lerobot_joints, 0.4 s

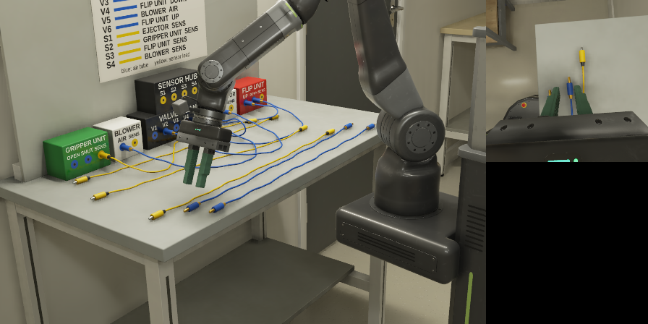R joints -58 28 96 24 40 -58, 316 411 68, -6 40 -92, 99 16 0, 26. Torso joints 406. Base. Camera -733 1213 589, 70 -63 -35, -68 -73 -4
{"j1.pos": -58.1, "j2.pos": 28.3, "j3.pos": 95.8, "j4.pos": 24.2, "j5.pos": 40.1, "j6.pos": -57.9, "grip.pos": 23, "t1.pos": 405.8, "forward.pos": 0.0, "left.pos": 0.0, "turn_left.pos": 0.0}

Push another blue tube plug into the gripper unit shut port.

{"j1.pos": -57.4, "j2.pos": 30.3, "j3.pos": 95.5, "j4.pos": 25.5, "j5.pos": 38.9, "j6.pos": -60.1, "grip.pos": 23, "t1.pos": 405.9, "forward.pos": 0.1, "left.pos": 0.0, "turn_left.pos": 0.0}
